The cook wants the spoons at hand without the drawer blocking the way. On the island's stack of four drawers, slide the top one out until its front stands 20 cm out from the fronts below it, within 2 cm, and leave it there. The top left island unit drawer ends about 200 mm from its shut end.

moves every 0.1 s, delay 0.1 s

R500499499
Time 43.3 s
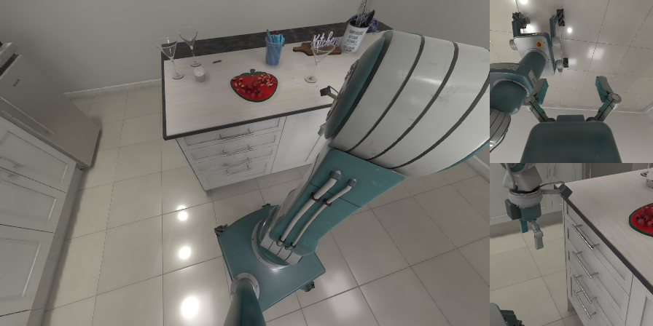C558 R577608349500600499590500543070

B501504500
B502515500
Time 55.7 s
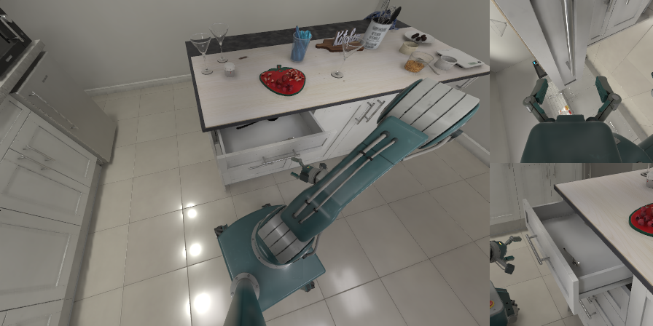C558 R557656343437538568511591459070

hold
hold
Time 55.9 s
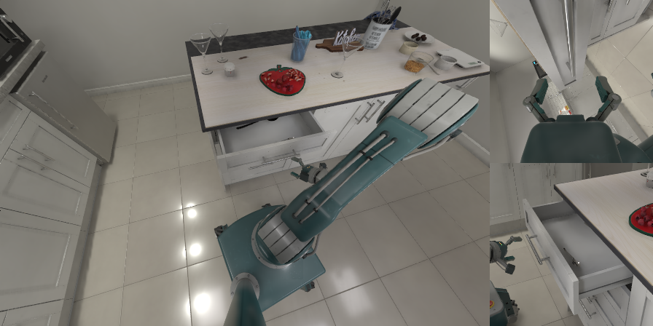C558 R557656344437538568511591460070

hold
hold
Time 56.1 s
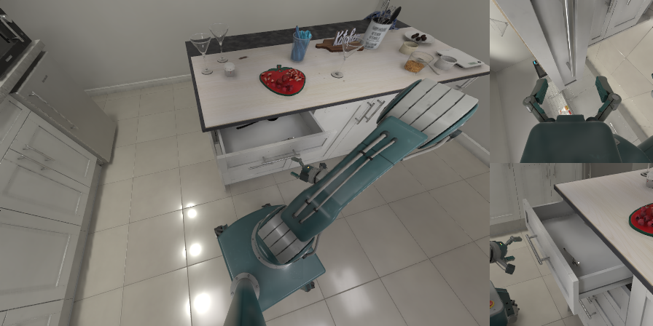C558 R557656344437538568511591460070

hold
hold
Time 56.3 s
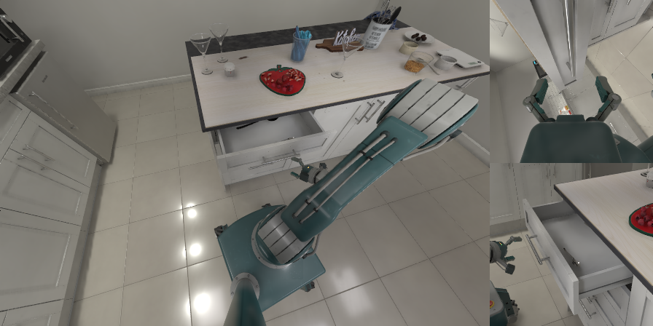C558 R557656344437538568511591460070

hold
hold
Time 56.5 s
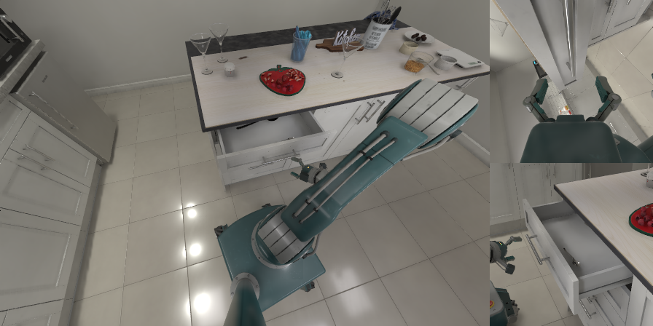C558 R557656344437538568511591460070

hold
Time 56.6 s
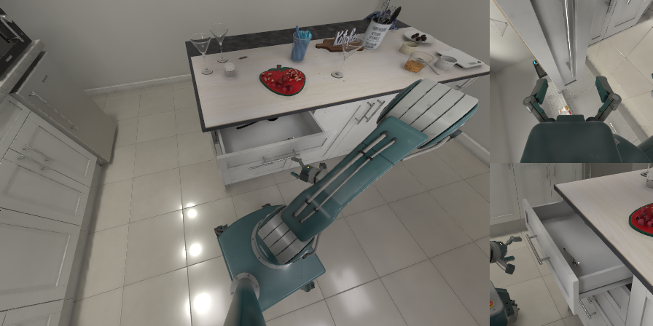C558 R557656344437538568511591460070

hold
hold
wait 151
done
